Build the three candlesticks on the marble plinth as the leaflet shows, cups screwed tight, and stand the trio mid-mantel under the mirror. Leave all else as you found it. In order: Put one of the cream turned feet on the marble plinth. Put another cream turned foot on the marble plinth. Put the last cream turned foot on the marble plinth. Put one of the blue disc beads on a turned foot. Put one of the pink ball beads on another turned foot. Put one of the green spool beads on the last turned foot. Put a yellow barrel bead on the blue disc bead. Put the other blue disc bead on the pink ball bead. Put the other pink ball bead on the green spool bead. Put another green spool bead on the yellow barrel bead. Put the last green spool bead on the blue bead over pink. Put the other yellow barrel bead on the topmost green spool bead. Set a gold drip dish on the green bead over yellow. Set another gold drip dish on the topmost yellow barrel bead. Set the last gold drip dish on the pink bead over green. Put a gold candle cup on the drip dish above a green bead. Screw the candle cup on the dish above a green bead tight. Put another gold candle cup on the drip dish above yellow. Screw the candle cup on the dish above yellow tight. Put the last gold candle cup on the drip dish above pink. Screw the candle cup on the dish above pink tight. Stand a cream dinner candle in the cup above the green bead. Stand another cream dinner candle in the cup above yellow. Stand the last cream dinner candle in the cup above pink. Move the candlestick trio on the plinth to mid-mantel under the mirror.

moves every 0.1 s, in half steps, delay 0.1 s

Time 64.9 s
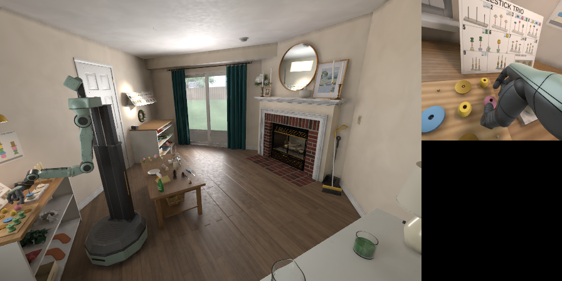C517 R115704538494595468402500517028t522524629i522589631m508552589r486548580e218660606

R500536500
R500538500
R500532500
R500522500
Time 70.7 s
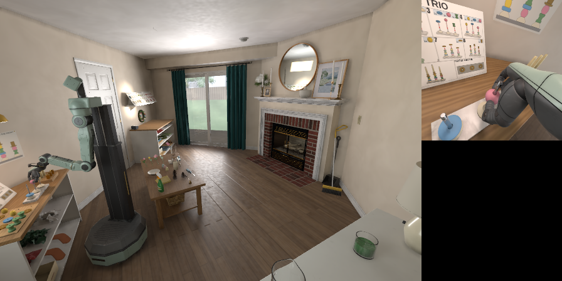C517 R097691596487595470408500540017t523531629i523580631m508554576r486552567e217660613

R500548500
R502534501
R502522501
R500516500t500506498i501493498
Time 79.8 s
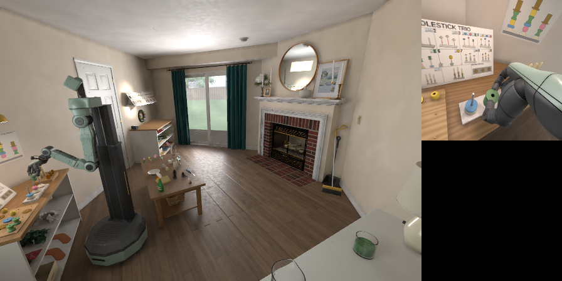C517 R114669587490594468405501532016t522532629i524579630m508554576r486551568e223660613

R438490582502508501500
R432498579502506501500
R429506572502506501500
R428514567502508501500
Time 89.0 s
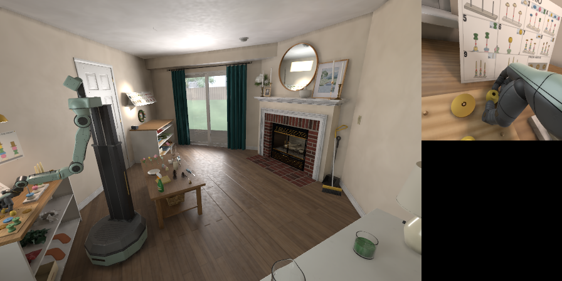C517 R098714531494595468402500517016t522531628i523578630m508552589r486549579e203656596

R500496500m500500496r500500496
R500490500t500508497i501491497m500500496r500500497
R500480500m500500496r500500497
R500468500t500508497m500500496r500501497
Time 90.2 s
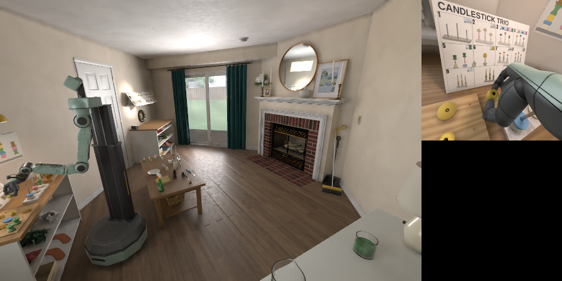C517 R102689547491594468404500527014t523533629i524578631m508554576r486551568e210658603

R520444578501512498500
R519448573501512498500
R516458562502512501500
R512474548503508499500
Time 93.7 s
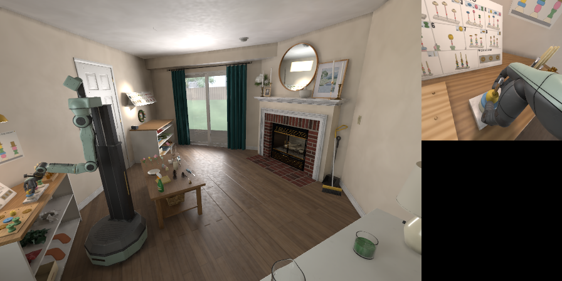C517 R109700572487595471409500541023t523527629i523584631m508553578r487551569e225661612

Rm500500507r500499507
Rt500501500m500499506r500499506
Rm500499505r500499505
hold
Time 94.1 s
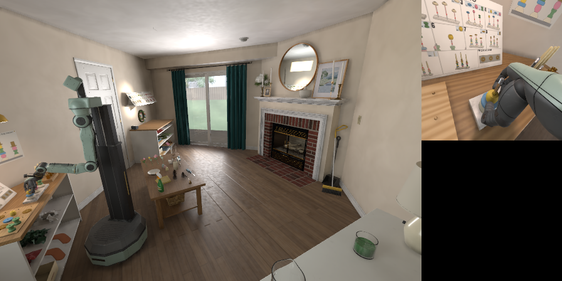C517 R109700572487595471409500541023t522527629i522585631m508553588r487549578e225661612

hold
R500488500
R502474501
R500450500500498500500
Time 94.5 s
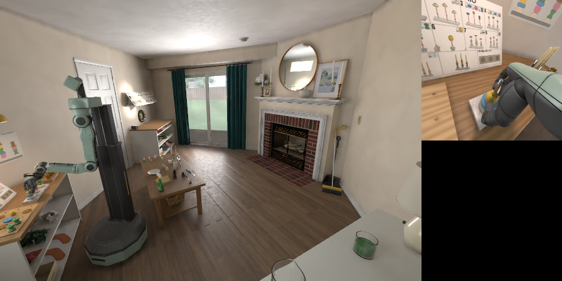C517 R109699572487595471409500541023t522527629i522585631m508552589r487549579e225661612

R500430500503494499500
R500418496503488499500
R502420488505482498500
R510432466507476499500
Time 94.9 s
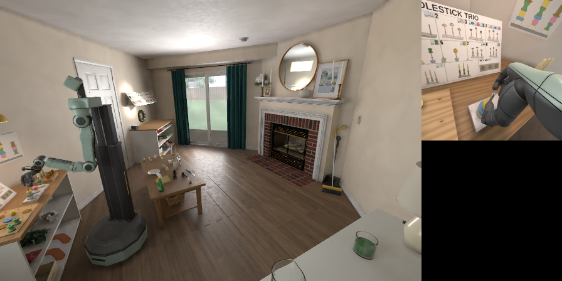C517 R109683572488595471406499535023t522527629i522585631m508552589r487549579e222660611

R518452439507474499500t500499500i500502500
R525472415505474498500t499495500i499505500
R532490403506474497500t499495502i499505501
R534506400505474498500
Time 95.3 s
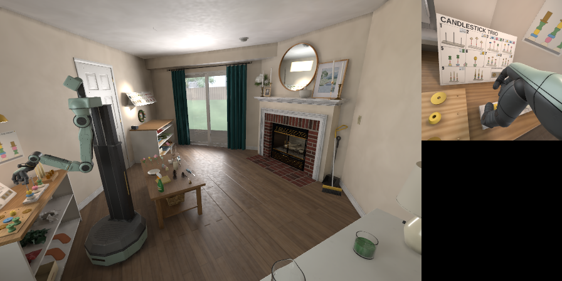C517 R114674557494597475401498516027t522524629i522588631m508552589r487549579e216660607

R532518399505474498500
R530530402505474498500i500501500
R530540407504474500500
R530550411504474500500
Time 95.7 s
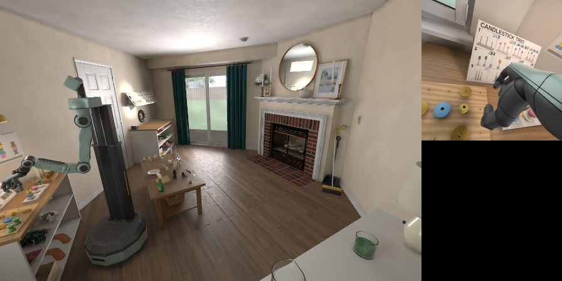C517 R121679536499598480400498497031t521522631i522591632m508552589r487549579e213659602

R529556413505476498500
R528560415505476498500
R526562418503476499500
R521562434502480501500
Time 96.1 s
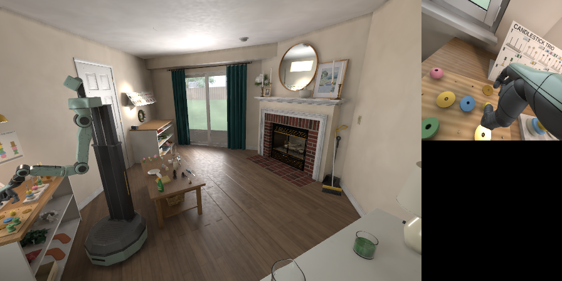C517 R127692517503599485402500478031t521522631i522591632m508552589r487549579e212658597

R517562454502486501500
R508548477
R502532492498498499500
R498516499
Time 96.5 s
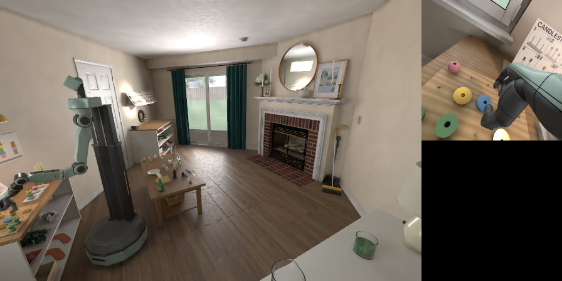C517 R130703508504599487405500470031t521522631i522591632m508552589r487549579e211657593

hold
hold
hold
hold
R500508500
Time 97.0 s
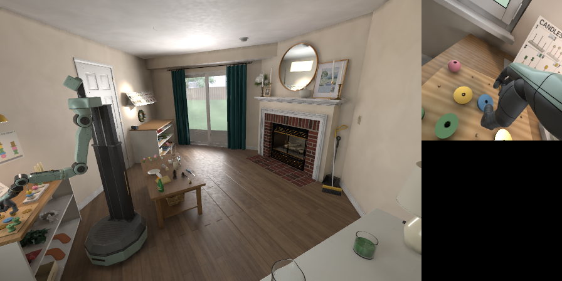C517 R130704508505599487405500469031t521522631i522591632m508552589r487549579e211657593

R500518500
R500530500
R500540500
R500538500
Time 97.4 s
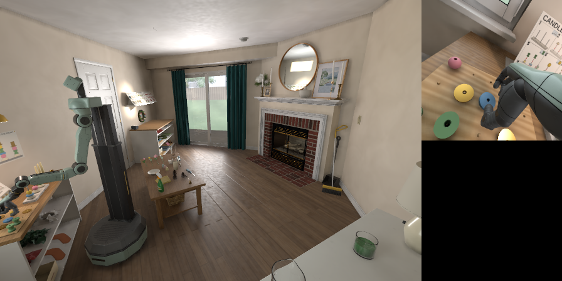C517 R130709508505599487405500469031t521522631i522591632m508552589r487549579e211657594

R500530500
R499522502
R500514500
R502508501
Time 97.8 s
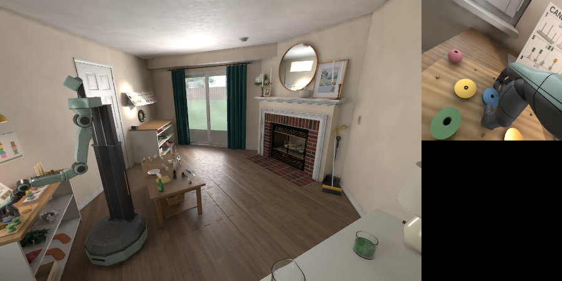C517 R130715508505599487405500469031t521522631i522591632m508552589r487549579e211657594

hold
hold
Rt500501498i500498499
Rt501504498i501495499
Rt501504498i501495499
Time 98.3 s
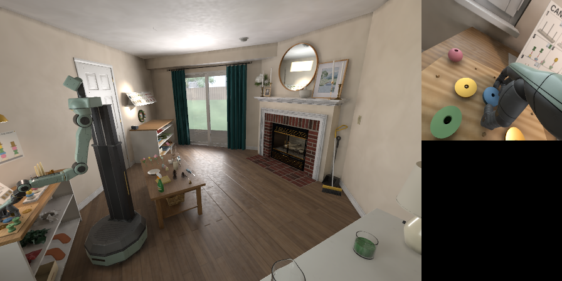C517 R130716508505599487405500469029t521523630i522590631m508552589r487549579e212657594

Rt501500500i500500499
Rt500501500i500499499m500500499r500500499
Rt499505500i500495499m500500496r500500497
R500498500t500508499i501492498r500500496
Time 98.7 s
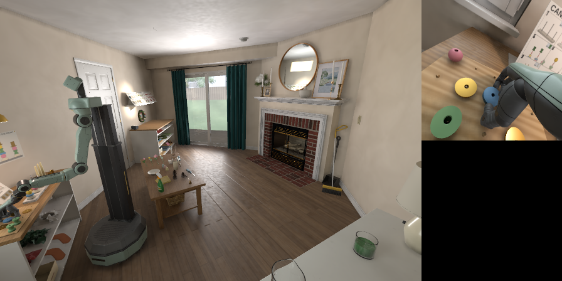C517 R130716508505599487405500469027t522524629i522588630m508553589r487549579e212657594

R500492500m500500496r500500496
R500484500t501511496i501491497m500500496r500500497
R500472500m500500496r500500497
R499458502t501510497m500500496r500501497
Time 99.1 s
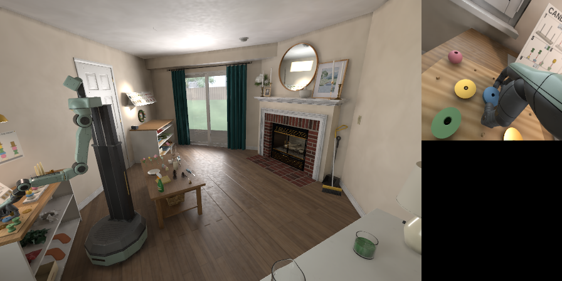C517 R130714508504599487405500470025t522526629i522587630m508553583r487549574e212657594

R494444515500504500500m500500496r500501497
R488434533500508500500m500500496r500501497
R480436555500514500500
R474442575502518501500m500501498r500501497
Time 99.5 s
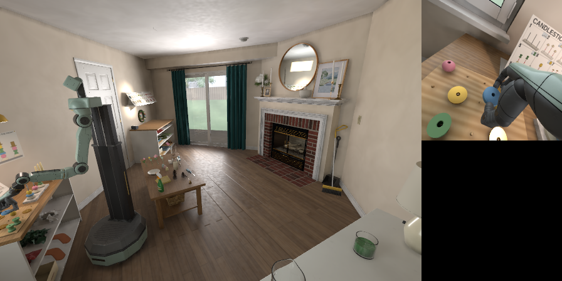C517 R128701513503599486404500474025t522526629i522587630m508553578r487550570e212657595

R470446582503520499500
R469446583501522498500
R468446585501522498500
R468448585503522499500
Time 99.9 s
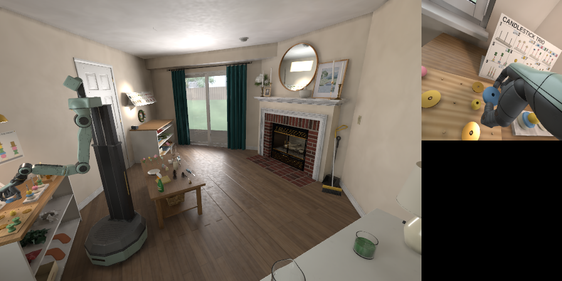C517 R122688531501599485401500489026t523526629i522587630m508554576r486551568e213658600

R468450585502522501500
R469454588502522501500
R467458591503522499500
R466462593501522498500
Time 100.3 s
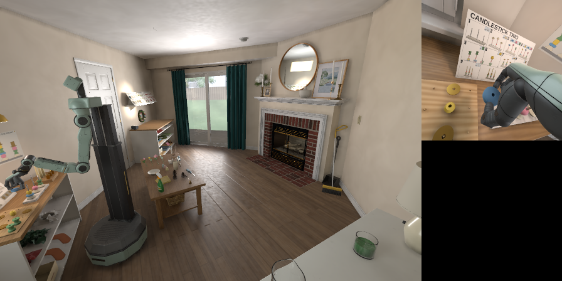C517 R115678550499599485400500505026t523526629i522587630m508554576r486551568e212659602

R465466595501522498500
R465470595502522501500
R465474595502522501500
R465476595503522499500
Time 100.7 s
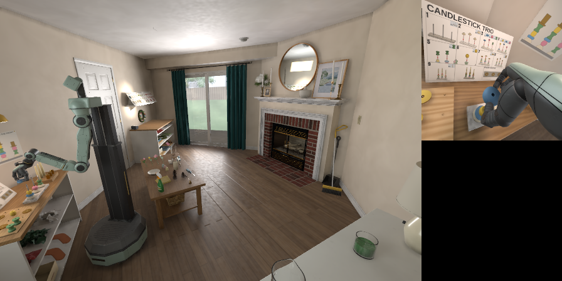C517 R107670570497599485402500522026t523526629i522587630m508554576r486551568e208658605

R465478595503522499500
R466480589502520501500
R472488574502516501500
R480498555503512499500
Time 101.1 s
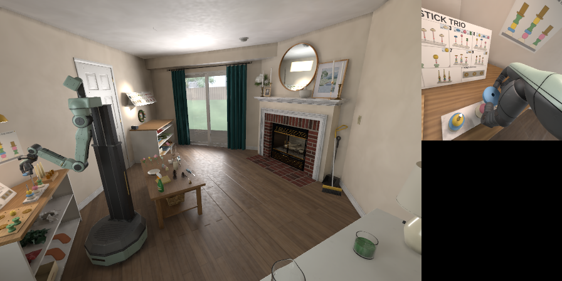C517 R100666590495599486407500536026t523526629i522587630m508554576r486551568e203657607

R489510531503508499500
R495516513502504501500
R500512504
hold
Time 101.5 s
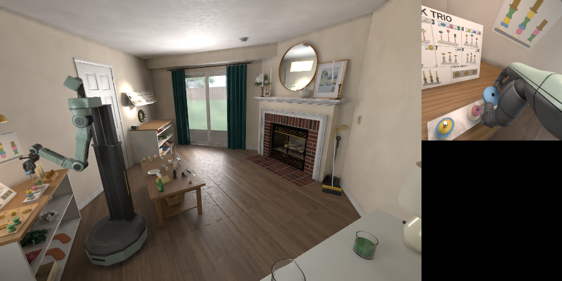C517 R097668596495599487409500541026t523526629i522587630m508554576r486551568e202657609

hold
hold
hold
R501506498
R503512499
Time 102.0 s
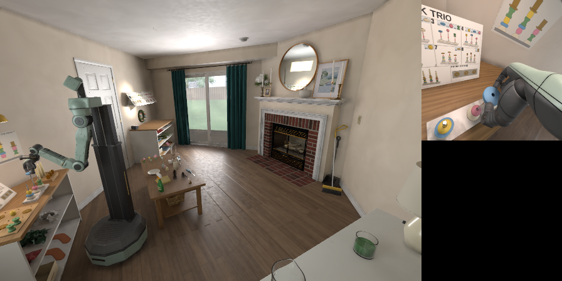C517 R097668596494599488409500541026t523526629i522587630m508554576r486551568e202657609

R502514501499500502500
R500512500
R500514500
R500518500
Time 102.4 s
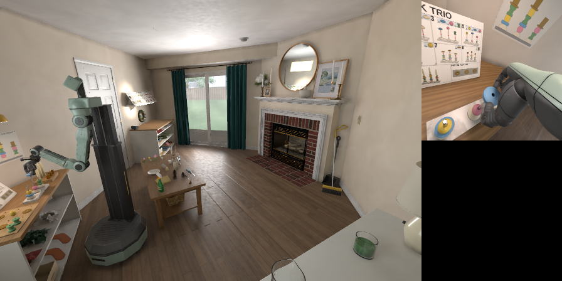C517 R098671596494599487409499541026t523526629i522587630m508554576r486551568e204657609

R500526500
R502536501497500501500
R502540501494500503500
R501542503491500504500t499509497i502490497m500500499r500501500
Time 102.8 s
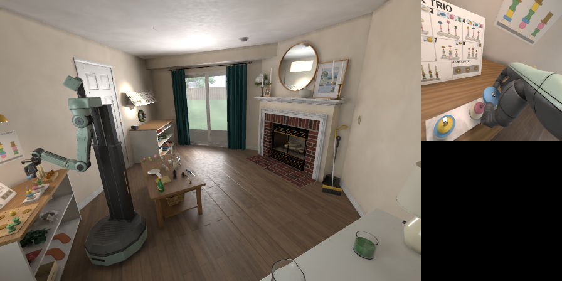C517 R098678596493599486409500540026t523526629i522587630m508554576r486551568e207658610

R501542503490500506500
R502542501490500506500
R502544501491500504500
R501544503494502503500
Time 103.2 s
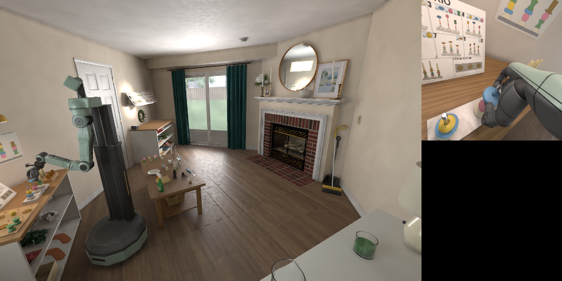C517 R098687596490597478408500540026t522526629i523587630m508554575r486552568e213659611

R501540503
R500534500
R500526500
R502518501t500507498i500493498
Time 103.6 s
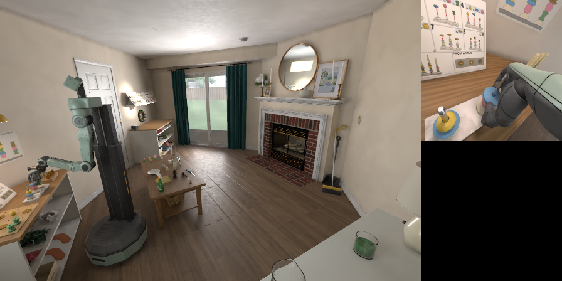C517 R098696596489597477409500541026t522526629i523587630m508554575r486552568e216660612

R501510503t500502499i500497499
Rt500499500i501500500
Ri501501500
Rt499499500i500501500
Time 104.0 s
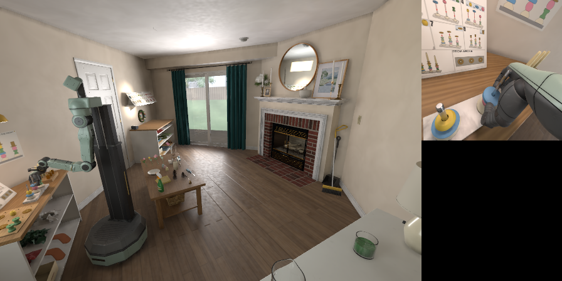C517 R098697596489597477409500541027t522525629i523588631m508554575r486552568e217660612

R500500500t499499500
Rt499497502i499502502
Rt499497502i499502502
hold
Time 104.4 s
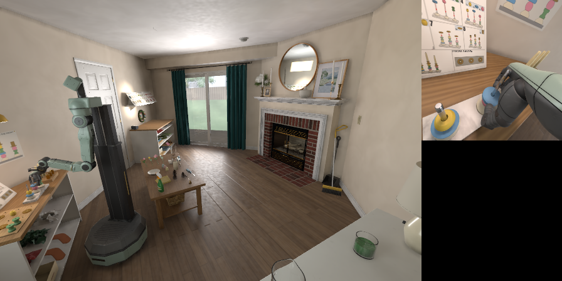C517 R098698596489597477409500541031t521522630i522590632m508554575r486552568e217660612

Rm500499505r500498504
Rt501500500m500499507r500499506
Rm500501508r500499506
Rm500500507r500499507
Rm500500506
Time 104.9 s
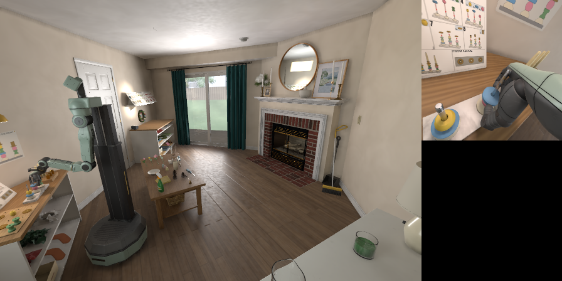C517 R098698596489597477409500541032t521521631i522591633m508553582r487550573e217660612

Rm500499504r500499504
R500498500
R500490500m500500501
R500476500m500500501
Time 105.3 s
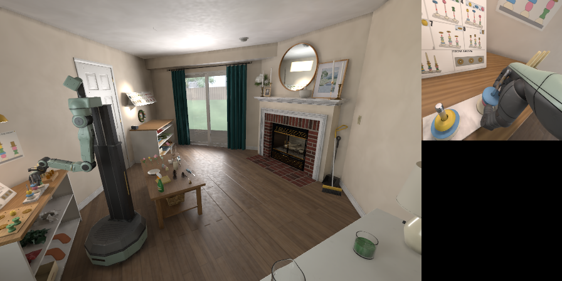C517 R098697596489597477409500541032t522521631i522591633m508552589r487549579e217660612

R500454500500498500500
R500432500
R500414500498496499500
R501408494498496499500
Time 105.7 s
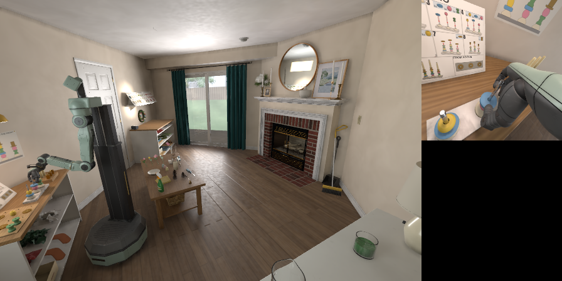C517 R098688596489597476409499540032t522521631i522591633m508552589r487549579e215660612

R506416473498496499500
R511432449498494499500t500502498i500498498
R517454425500494500500t500502500i500498500
R521472406500494500500t500505499i500496499m500500498r500500498
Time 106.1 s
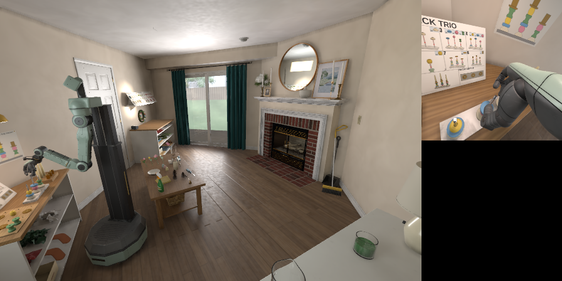C517 R099670591490596475407500537031t522522630i522591632m508552589r487549579e209659610

R525486399498494499500t500500501i500501500m499500500r500500501
R525496399498494499500t500502500i500498499m500500499r500500499
R523500398498494499500t500504499i500495498m500500496r500500497
R523500398497496501500t500506498i501493498
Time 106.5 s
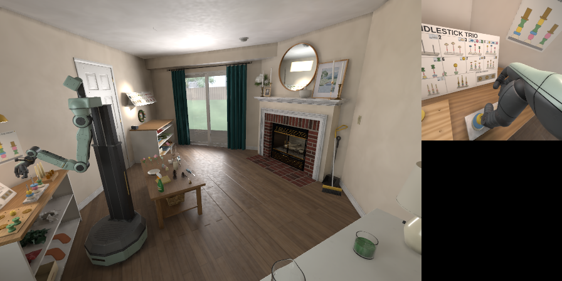C517 R104666569490596474406499534027t522524630i522589631m508552589r487549579e207658605

R524500401497496501500t501498499i500502500m500500502r500500502
R524504401497494498500t500496500
R525508399497494498500r500500503
R524514401497494501500t500498500i500502500
